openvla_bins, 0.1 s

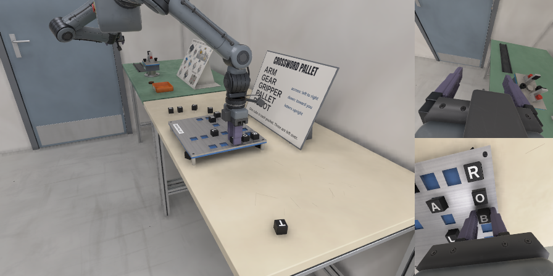R 97 2 951, 1 90 44, 36 41 -84, 31. L -637 -658 1824, -32 1 95, 93 -17 32, 94. Base. Camera 1324, -2 -89 -45

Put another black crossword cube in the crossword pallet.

127 119 124 129 128 128 83 128 128 128 128 128 128 255 128 128 128
